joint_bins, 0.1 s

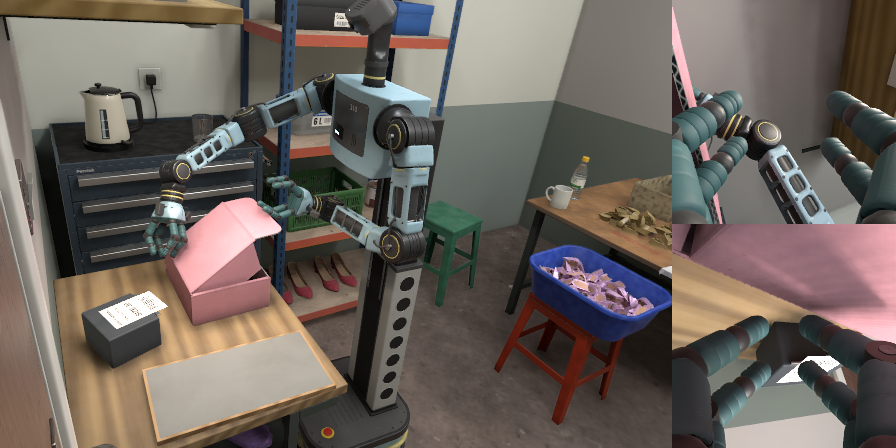R joints 67 13 -83 48 92 -45 -108, 638 -10 123, 28 51 -82, -71 68 18, 19, tips 18 -17 131, 19 18 131, -19 18 131, -19 -18 131. L joints 2 19 -78 107 -106 -85 -87, 355 21 271, 93 9 36, -36 -3 93, 54, tips 19 35 131, 19 -35 131, -19 -35 131, -19 35 131. Torso joints 910. Base. Camera 768 1182 823, -43 -78 -45, -90 43 9

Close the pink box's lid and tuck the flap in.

127 127 128 127 128 128 127 43 128 128 128 128 128 128 128 128 128 128 128 128 128 128 128 128 128 128 128 126 128 128 128 128 128 128 128 127 127 128 128 128 128 128 128 128
